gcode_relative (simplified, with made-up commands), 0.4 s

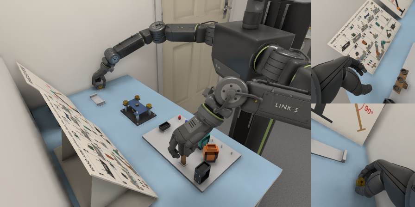R 686 -379 4, 0 0 -100, 99 -13 0, 20, tips 13 22 105, 20 55 105, 5 54 106, -8 34 56, -18 33 50. L 473 338 150, 0 0 -100, -100 0 0, 32, tips 13 -17 105, 20 -62 105, 5 -62 105, -9 -34 56, -18 -33 50. Base. Camera 634 656 557, -21 -79 -57, -96 29 -4

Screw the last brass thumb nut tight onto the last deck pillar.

T1 G91 G1 X0.2 Y-0.1 Z2.0 A0.0 B0.0 C0.0 S2.5
T1 M100 (thumb) 1.0 11.2 -3.5
T1 M100 (index) -1.0 -6.5 -1.6
T1 M100 (middle) 0.0 -4.4 -1.8
T1 M100 (ring) 0.0 0.0 -3.4
T1 M100 (little) 0.7 0.0 -3.5
T2 G91 G1 X0.0 Y0.0 Z0.0 A0.0 B0.0 C0.0 S32.3
